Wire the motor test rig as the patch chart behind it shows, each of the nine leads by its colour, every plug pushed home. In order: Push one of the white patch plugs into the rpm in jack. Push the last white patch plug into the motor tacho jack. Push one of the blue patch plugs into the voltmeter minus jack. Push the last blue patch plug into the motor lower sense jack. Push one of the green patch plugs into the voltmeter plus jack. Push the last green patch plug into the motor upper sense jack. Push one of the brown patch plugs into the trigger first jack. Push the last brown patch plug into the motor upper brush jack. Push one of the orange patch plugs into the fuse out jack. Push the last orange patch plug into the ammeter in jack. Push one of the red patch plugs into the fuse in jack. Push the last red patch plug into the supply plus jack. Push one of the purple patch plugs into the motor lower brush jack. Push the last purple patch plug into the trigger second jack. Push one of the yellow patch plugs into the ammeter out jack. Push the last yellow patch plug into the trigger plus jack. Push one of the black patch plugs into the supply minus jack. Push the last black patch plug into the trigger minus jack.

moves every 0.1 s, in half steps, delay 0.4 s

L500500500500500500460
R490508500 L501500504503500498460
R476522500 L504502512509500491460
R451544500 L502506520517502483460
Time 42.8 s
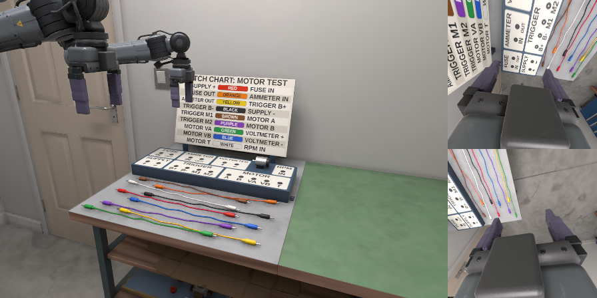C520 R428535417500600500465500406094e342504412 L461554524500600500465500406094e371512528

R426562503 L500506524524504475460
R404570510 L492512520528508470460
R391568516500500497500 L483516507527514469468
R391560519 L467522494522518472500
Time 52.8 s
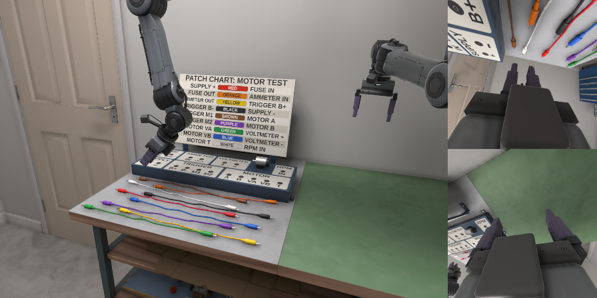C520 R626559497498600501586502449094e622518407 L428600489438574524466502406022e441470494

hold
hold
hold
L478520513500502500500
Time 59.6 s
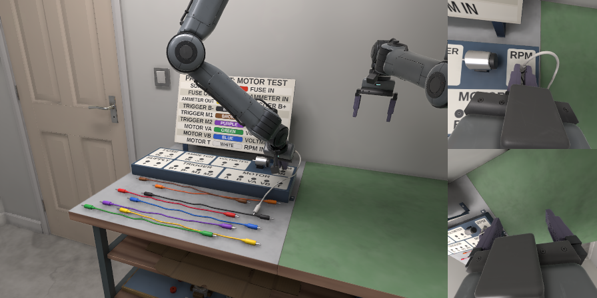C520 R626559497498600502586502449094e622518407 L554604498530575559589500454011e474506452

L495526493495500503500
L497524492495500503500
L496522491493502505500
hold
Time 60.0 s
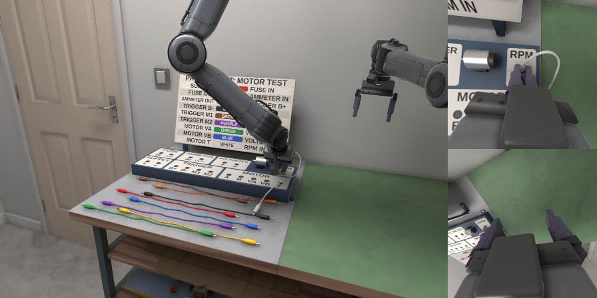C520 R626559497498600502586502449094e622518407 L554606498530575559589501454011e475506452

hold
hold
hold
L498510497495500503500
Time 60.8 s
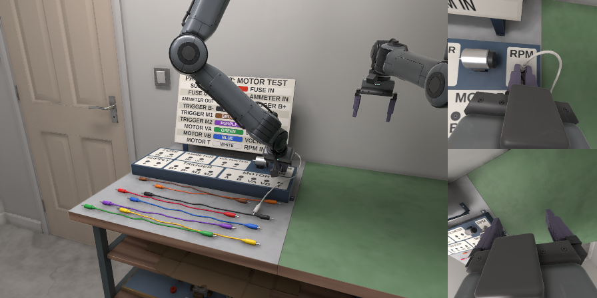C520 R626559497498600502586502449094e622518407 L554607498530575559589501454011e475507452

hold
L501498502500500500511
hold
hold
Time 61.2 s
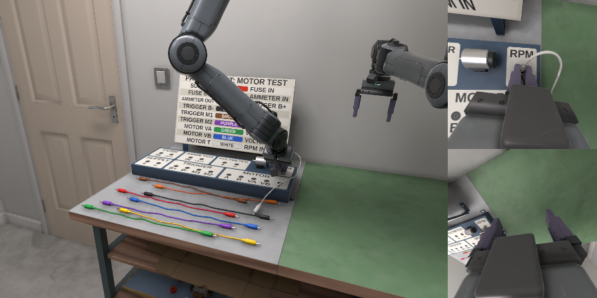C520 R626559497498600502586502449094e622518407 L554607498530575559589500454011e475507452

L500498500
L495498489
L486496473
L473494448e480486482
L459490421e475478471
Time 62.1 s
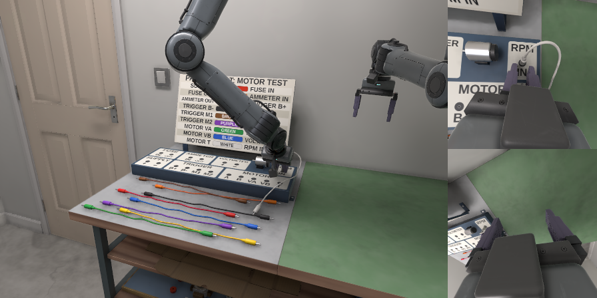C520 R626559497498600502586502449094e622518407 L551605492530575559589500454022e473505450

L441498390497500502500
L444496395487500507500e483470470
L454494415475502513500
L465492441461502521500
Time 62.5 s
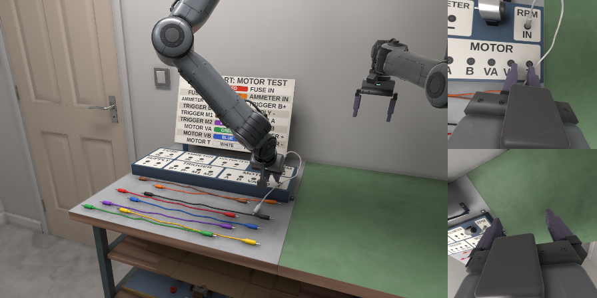C520 R626559497498600501586502449094e622518407 L539604468530575559589500454022e468498439

L479490463454502525500
L488488479453502526500
L494486492450500526500
L501484504450502526500
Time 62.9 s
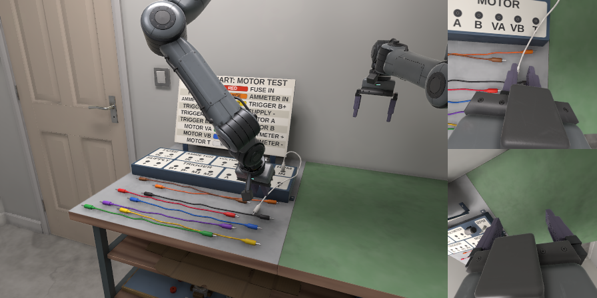C520 R626559497498600501586502449094e622518407 L527603446526582551588500453022e464491433

L508486514453502526500
L512490521454502525500
L513498528454502525500
L510508535455502527500
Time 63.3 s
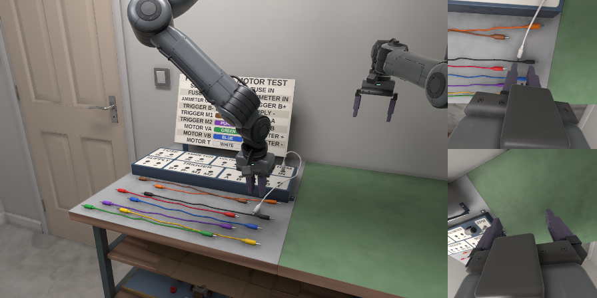C520 R626559497498600502586502449094e622518407 L523600440509598517588500453022e456487438

L508522531457500526500
L507540524460500523500
L509550516470500517500
L507546510
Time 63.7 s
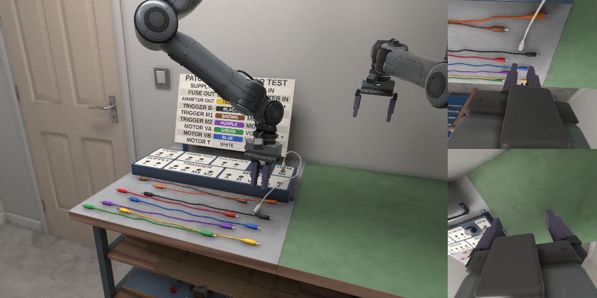C520 R626559497498600502586502449094e622518407 L525598444490598482587500451022e461491437

L502532503497500502500
L498516501
L501504502
hold
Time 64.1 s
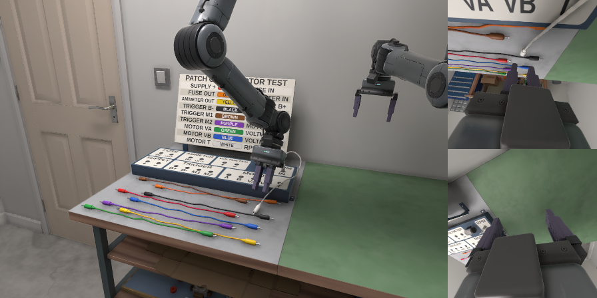C520 R626559497499600502586502449094e622518407 L527606450474586455587500451022e487502428

hold
L491516487507512495500
L483530476513522491500
L482530478508516494500
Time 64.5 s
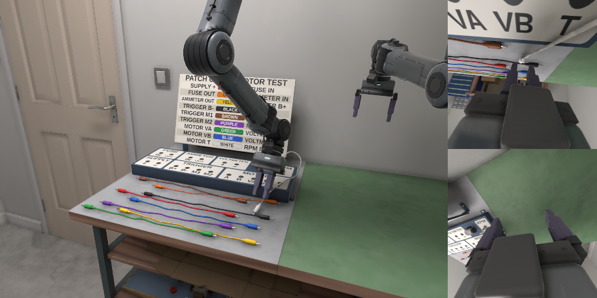C520 R626559497498600502586502449094e622518407 L527610450473585454587500450022e490505430

L495524493
L506518501
L502510499
L499504498
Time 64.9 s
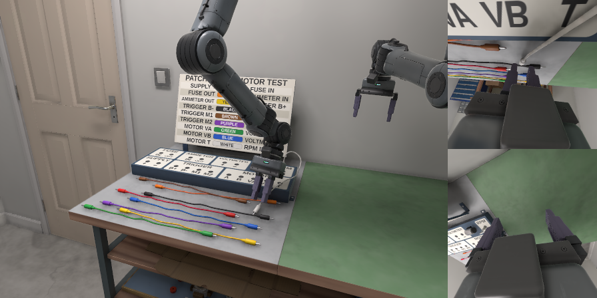C520 R626559497498600502586502449094e622518407 L525613447472588460582500443022e484504433

hold
hold
L500500500502500499478
hold
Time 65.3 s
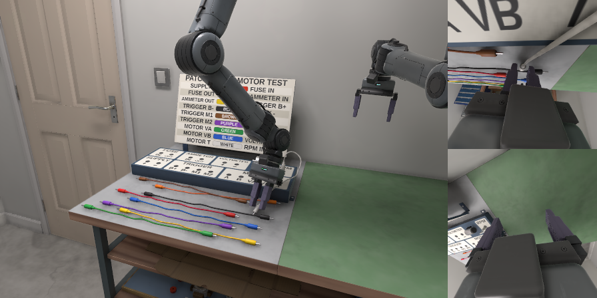C520 R626559497498600502586502449094e622518407 L525617446472588462581500442022e484505436

L500500500500500500500
hold
L500500500
hold
hold
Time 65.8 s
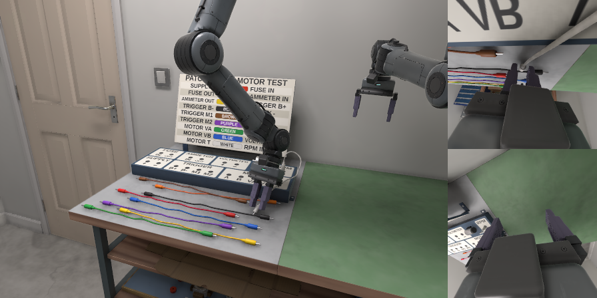C520 R626559497498600502586502449094e622518407 L525618446473588462581500442022e484505436

hold
L500482500
L501462502502500499500
L502442503511496492500
L509428506524494483500
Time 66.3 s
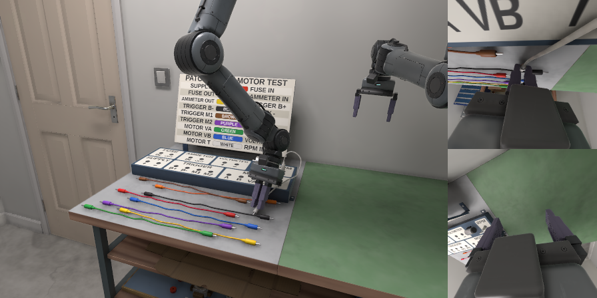C520 R626559497498600502586502449094e622518407 L525618446473588462581500442011e484505436

L514426510534492478500
L523434515539490475500
L529448516539488472500
L527462517540488474500e460496595
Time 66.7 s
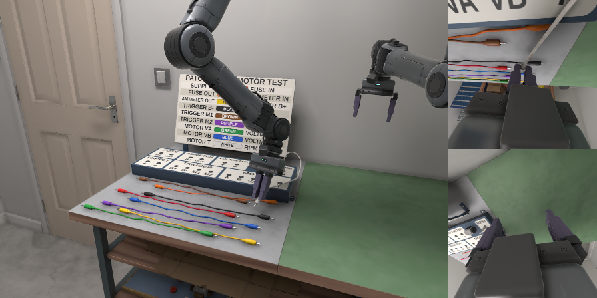C520 R626559497498600502586502449094e622518407 L526608447477592467582500443011e478501433

L525474521541488475500
L524482527543488477500
L526492533544488479500
L532500538545488480500
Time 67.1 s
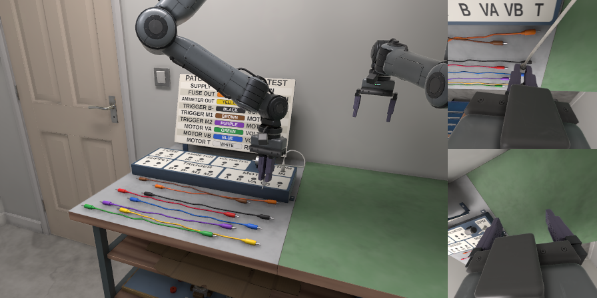C520 R626559497498600502586502449094e622518407 L531594450497600494586499450011e457493448

L537512545546488482500
L539522551543490481500
L535530556536492484500
L531536557529492489500e550534498
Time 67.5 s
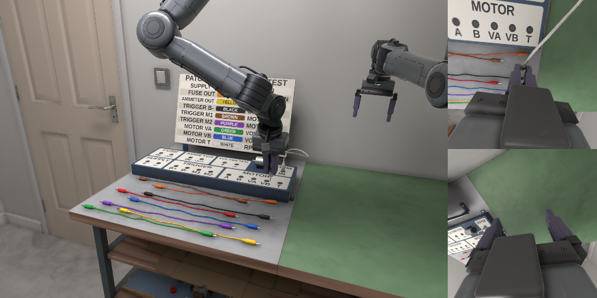C520 R626559497498600501586502449094e622518407 L537591456514595527590499457011e458495453

L523534543515496494500
L514526530
L503514515500500500500
hold
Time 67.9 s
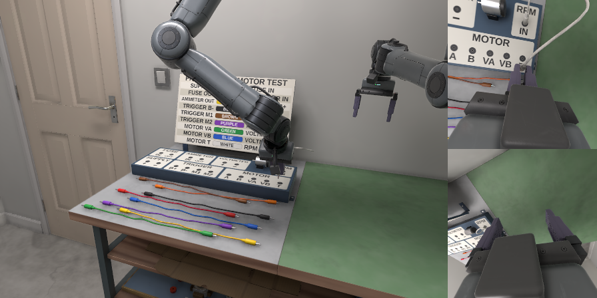C520 R626559497498600501586502449094e622518407 L544596468522581555593500464011e468501447

hold
hold
L499506498503500498500
L499510498505500497500
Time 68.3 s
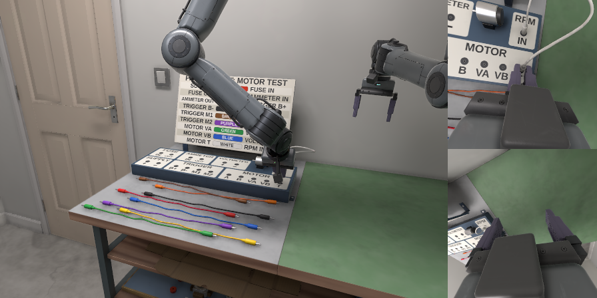C520 R626559497498600502586502449094e622518407 L547601473523578559594499465011e473505449

L502510499
L500510500
L500510500
L500510500
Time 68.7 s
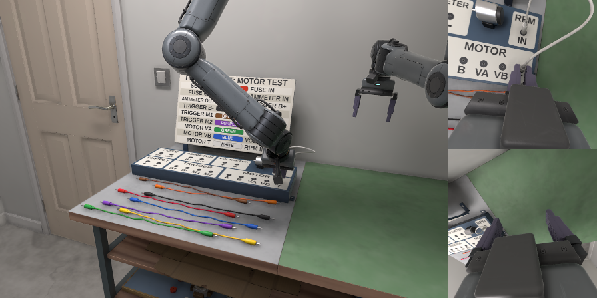C520 R626559497498600502586502449094e622518407 L547602473523576560594499465011e474505448

hold
hold
L500502497
hold
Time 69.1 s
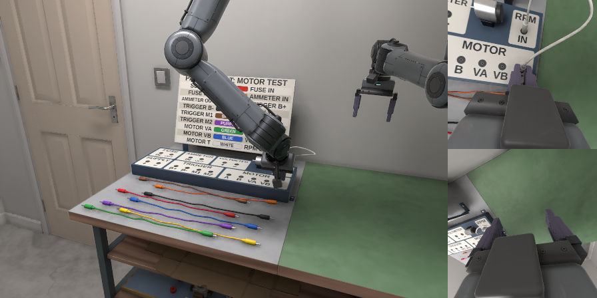C520 R626559497498600502586502449094e622518407 L547604473524576561594499465011e475506448

hold
L500508497498500501500
L499516496497500502500
L499520496
L498524494
L498520494494502502500
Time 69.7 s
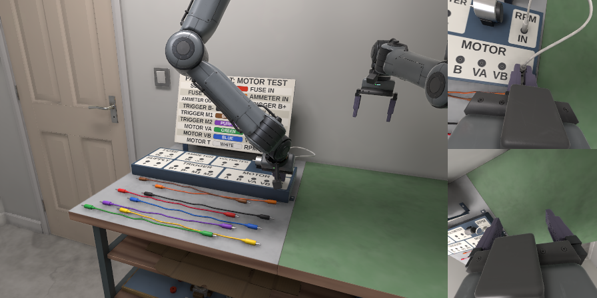C520 R626559497498600502586502449094e622518407 L547604473524576561594499465011e476506448

L498520494
hold
hold
L500508497495500503500
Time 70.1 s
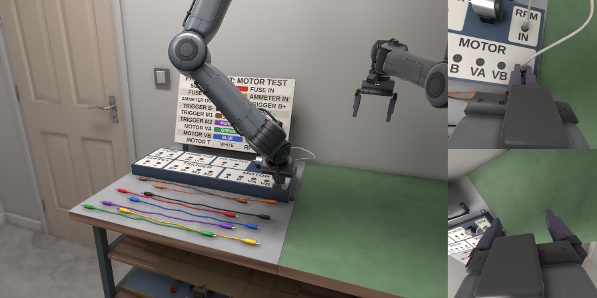C520 R626559497498600502586502449094e622518407 L547607473523575562594499465011e478506447

L502500499498500501500
L502498499
hold
hold
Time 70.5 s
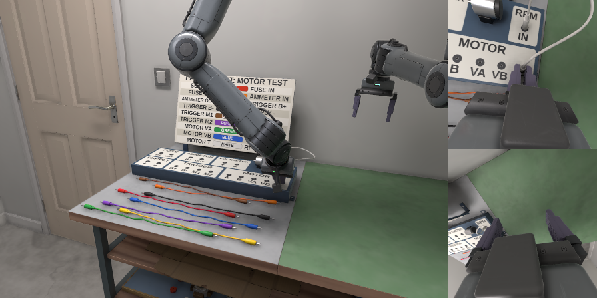C520 R626559497498600502586502449094e622518407 L547607473524575562594499465011e477506447

hold
L502498499502500499511
hold
L502498499499500498500
hold
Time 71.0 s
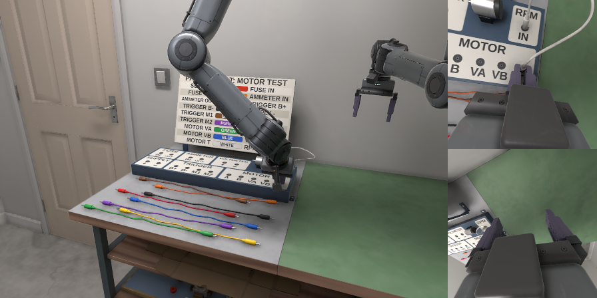C520 R626559497498600502586502449094e622518407 L547607473523576561594500465011e477506447

L497500500500500500500
hold
L496496491
L491488477
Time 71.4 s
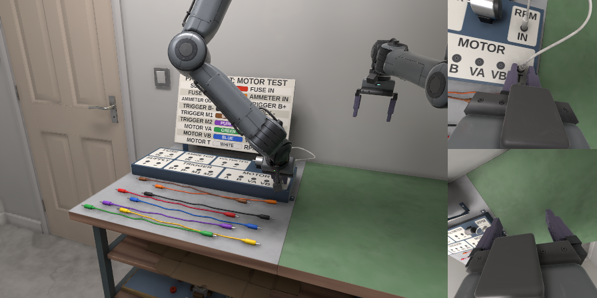C520 R626559497498600502586502449094e622518407 L547606473524576561594499465022e477506447

L481478457494494502500
L472470437482480506500e482480468
L465468427471470508500e483476463
L464472430467466509500
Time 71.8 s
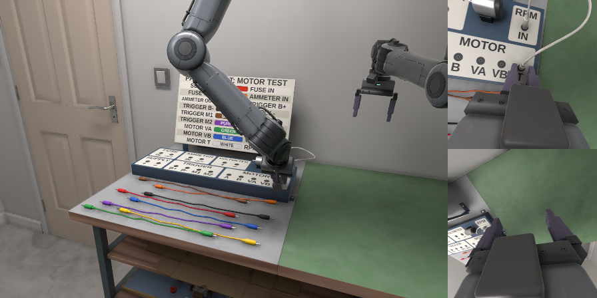C520 R626559497498600502586502449094e622518407 L546606472523575561594499465022e477506447

L464478440465464506500
L467484447462462502500
L467488454461462501500
L468492459462462498500
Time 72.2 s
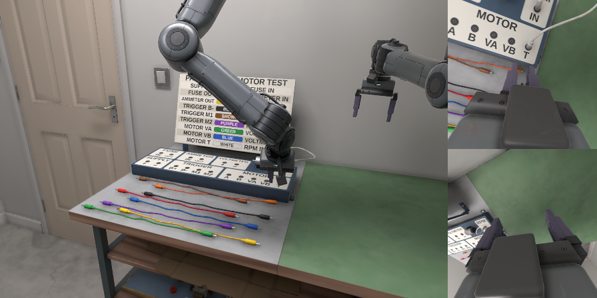C520 R626559497498600501586502449094e622518407 L540599458511585551598499481022e473502440

L470496462462462495500
L471498467463462492500
L475500471465462488500
L474500474465464486500e447454518
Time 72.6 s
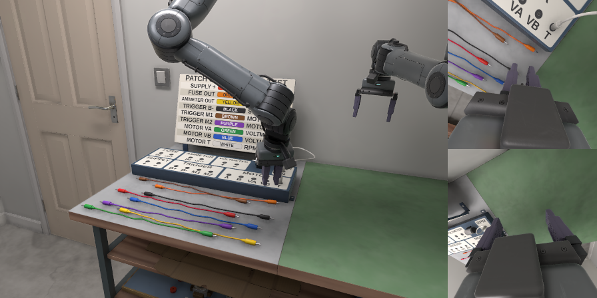C520 R626559497498600502586502449094e622518407 L533596446499597525599499511022e468495434

L475502476467464484500e448460530
L475506479467462482500e455468537
L475510476467462477500e460476548
L475510479467462474500e469480542
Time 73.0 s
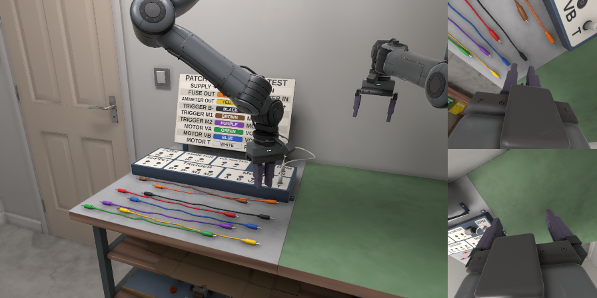C520 R626559497498600502586502449094e622518407 L527595439502600498592499539022e458487435

L476514480470462472500e481484526
L477518482472462471500
L478520486474462470500
L477524489478462469500
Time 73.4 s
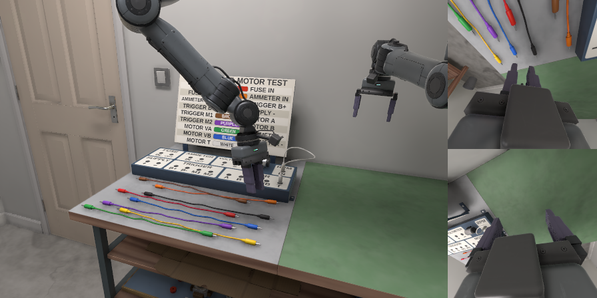C520 R626559497498600502586502449094e622518407 L521597434520595477577499564022e448480443

L481526491481464470500
L487530492485468472500
L492532499491474477500
L494532499495486486500
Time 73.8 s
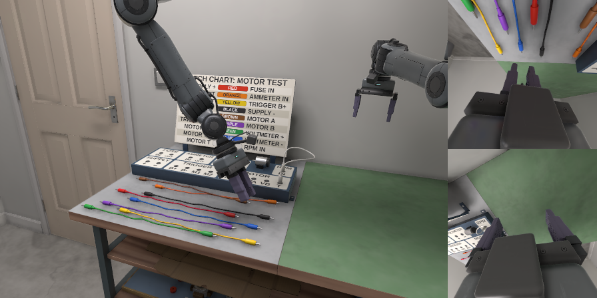C520 R626559497498600502586502449094e622518407 L516601431548582469555500583022e446478446

L497526500
L500514500
hold
hold
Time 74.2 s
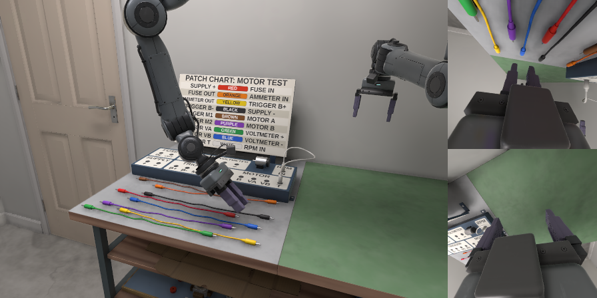C520 R626559497498600501586502449094e622518407 L513607429569568474535500594022e450484445

hold
L527520486500502500500
L550538474500504500500
L542536480
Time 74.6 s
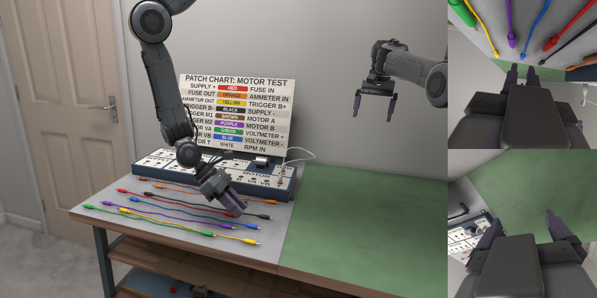C520 R626559497498600502586502449094e622518407 L513610429570567474535500594022e453488446

L511524495
L496516501
L500510500
L502506499
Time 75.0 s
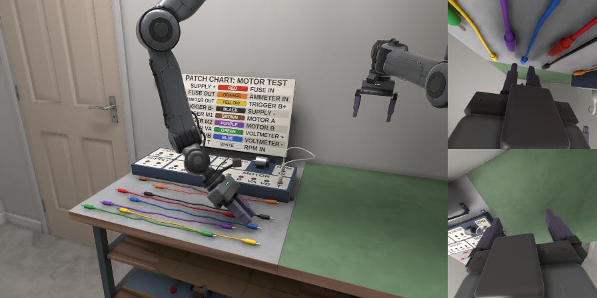C520 R626559497499600501586502449094e622518407 L520615426570567473537500593022e458492445

hold
L498500501
L500500500500500500478
hold
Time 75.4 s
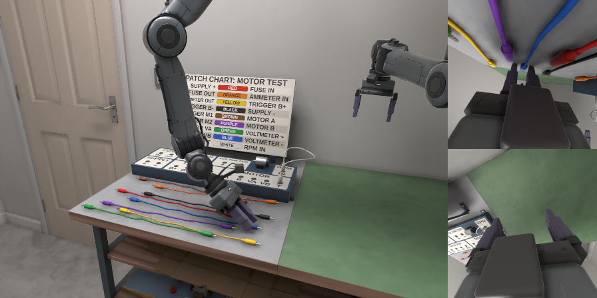C520 R626559497498600502586502449094e622518407 L520619425569567473537500593022e462496446

hold
hold
hold
hold
hold
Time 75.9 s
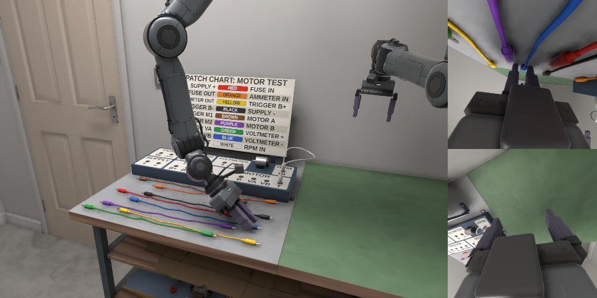C520 R626559497498600502586502449094e622518407 L520619425569567473537500593012e462496446

hold
L500480503500502500500
L497462507502506503500
L494452512505520511500
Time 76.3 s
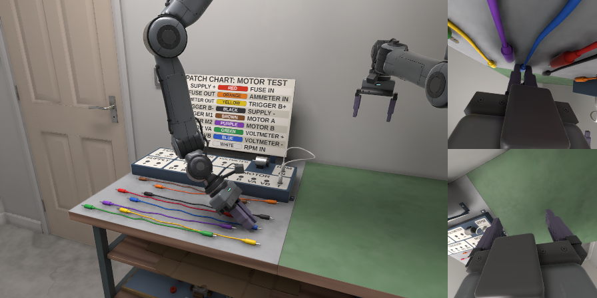C520 R626559497498600502586502449094e622518407 L520619425569567473537500593011e462496446

L496448522510532520500
L497448534515538524500e450456530
L493452539517542524500
L493460545520544525500
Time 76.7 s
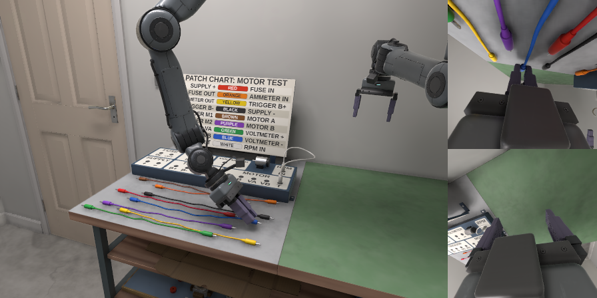C520 R626559497498600502586502449094e622518407 L519613426566569471541500591011e458492445

L493466549523544523500
L492472550525544521500
L491476553527544520500
L492480557530544518500
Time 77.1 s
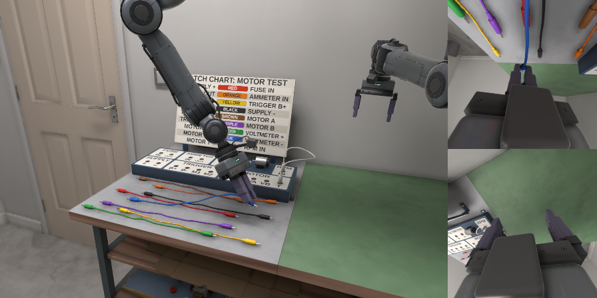C520 R626559497498600502586502449094e622518407 L518602434542583463566500575011e447483451

L490482559530542515500
L488484563533542511500
L490486566534542510500e494496546
L490490569537542508500
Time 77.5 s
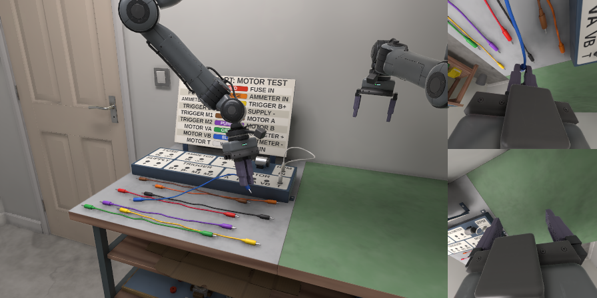C520 R626559497498600502586502449094e622518407 L516596446516594471588500548011e445481459

L490492571538540505500
L489494574538538502500
L489496581539538499500
L491502590542536497500
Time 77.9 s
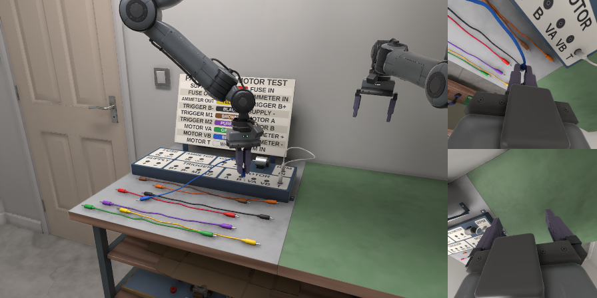C520 R626559497498600502586502449094e622518407 L514593460502600493598499518011e443480467

L493506596547530494500
L497514606549518490500
L500522613551506488500
L503528608543502489500
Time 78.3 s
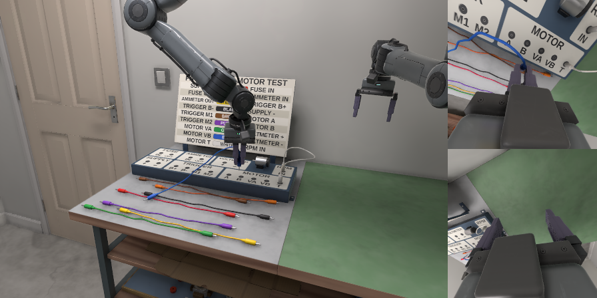C520 R626559497498600502586502449094e622518407 L512591477503598522599500488011e444481476

L506534591533500491500
L506532567519498496500
L507524537
L503512515
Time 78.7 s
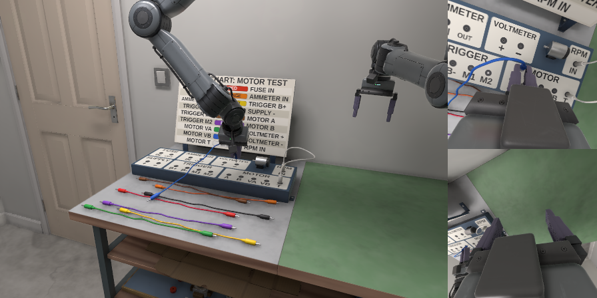C520 R626559497498600502586502449094e622518407 L511595500513583554597500477011e447485476

L501504504
hold
L500500500
hold
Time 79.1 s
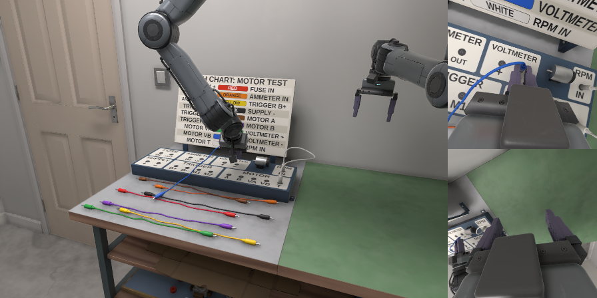C520 R626559497498600502586502449094e622518407 L512601513515576564597500477011e453492475

L500506500
L499512498503500500500
L500512500e508508501
L500510500
L498508501
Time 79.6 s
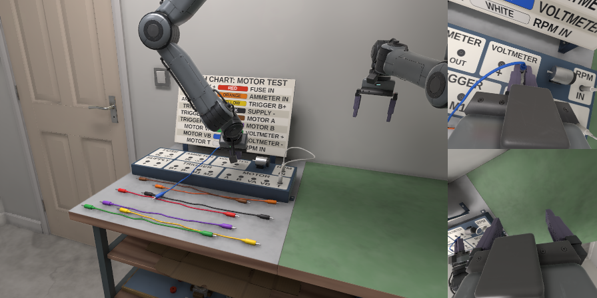C520 R626559497498600502586502449094e622518407 L512601513515576564597500477011e453492475

L500508497
L502506499498502501500
hold
hold
